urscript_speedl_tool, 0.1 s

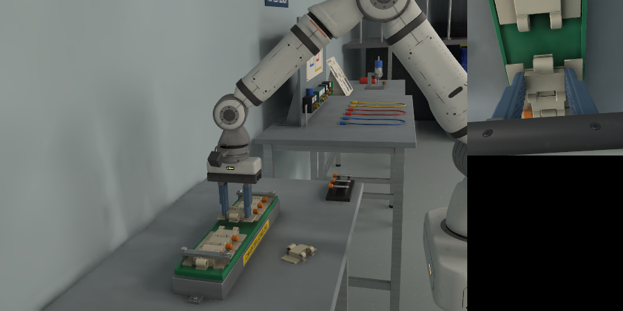R -16 399 1019, 0 100 0, -95 0 32, 41. Camera 476, -1 26 97, 100 6 0

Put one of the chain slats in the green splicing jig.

speedl(in_tool([0.007, -0.006, 0.034, 0.00, 0.00, 0.00]), a=5)
rq_move(182)
